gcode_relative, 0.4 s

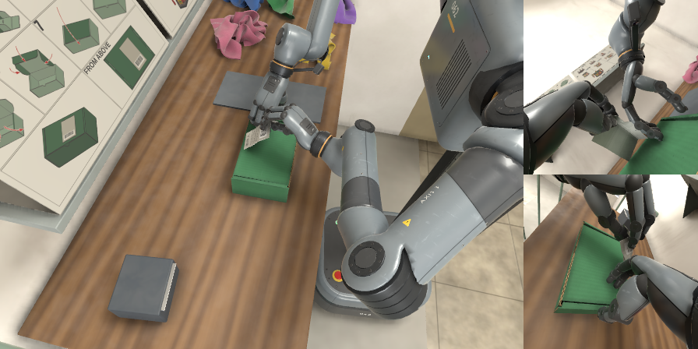R 458 -96 92, -2 -6 -100, 49 87 -6, 49, tips 17 14 124, 27 80 125, 6 79 124, -16 80 121. L 458 -17 166, 78 -29 -56, -43 40 -81, 0, tips 15 -44 123, 24 -53 124, 6 -53 124, -13 -50 120. Base. Camera 424 581 808, 5 -56 -83, -99 -11 2

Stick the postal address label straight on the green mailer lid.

T1 G91 G1 X0.0 Y0.0 Z0.0 A0.0 B0.0 C0.0 S50.0
T1 M100 (middle) 0.0 0.9 1.3
T2 G91 G1 X-21.0 Y3.8 Z-2.7 A0.0 B0.0 C-5.2 S0.0
